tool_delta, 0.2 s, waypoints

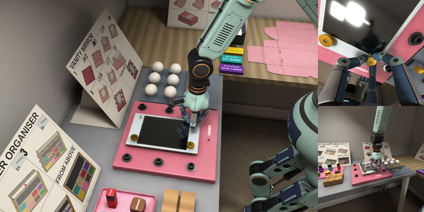R 126 787 757, 0 100 0, 18 0 98, 17, tips 0 -16 145, 17 2 145, -12 12 145. Base. Camera 841, 0 68 73, 100 -1 0

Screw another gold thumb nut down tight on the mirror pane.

R500500500500500497503t501526484i460497474m525469473 B500500500
